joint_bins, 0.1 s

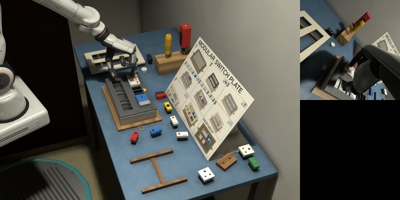R joints 3 5 129 -64 29 53, 552 -98 110, -12 -21 -97, 94 -33 -5, 39, tips 21 25 176, 22 108 178, 9 63 100, -14 56 88, -31 56 81. Torso joints 496. Base. Camera -160 -1231 1155, 45 59 -67, 79 -61 -1

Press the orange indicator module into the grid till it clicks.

128 130 129 126 126 132 74 128 128 128 128 128 128 128 128 128 128 128 129 128 127 130 128 128 128 128
